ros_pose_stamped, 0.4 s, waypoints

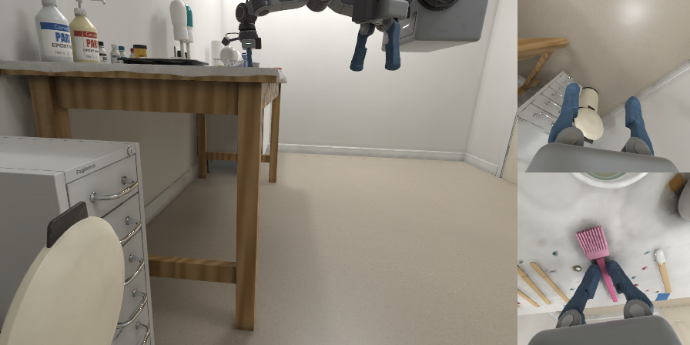R 523 -177 817, -9 -1 -100, 9 -100 0, 8. L 245 435 804, 0 0 -100, -50 86 0, 66. Base. Camera 392 1009 765, 7 -96 -28, -100 -8 3
right_pose: {position: {x: 0.5234, y: -0.1772, z: 0.8172}, orientation: {x: 0.998, y: 0.045, z: -0.047, w: 0.004}}
right_gripper: {position: 0.0085}
left_pose: {position: {x: 0.2448, y: 0.4347, z: 0.8037}, orientation: {x: 0.261, y: -0.965, z: 0.001, w: 0.001}}
left_gripper: {position: 0.0659}
base: {forward: 0.0000, left: 0.0000, turn_left: 0.000}

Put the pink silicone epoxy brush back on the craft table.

right_pose: {position: {x: 0.5234, y: -0.1773, z: 0.8162}, orientation: {x: 0.998, y: 0.045, z: -0.043, w: 0.002}}
right_gripper: {position: 0.0335}
left_pose: {position: {x: 0.2445, y: 0.4347, z: 0.8037}, orientation: {x: 0.261, y: -0.965, z: 0.001, w: 0.001}}
base: {forward: 0.0000, left: 0.0001, turn_left: 0.000}
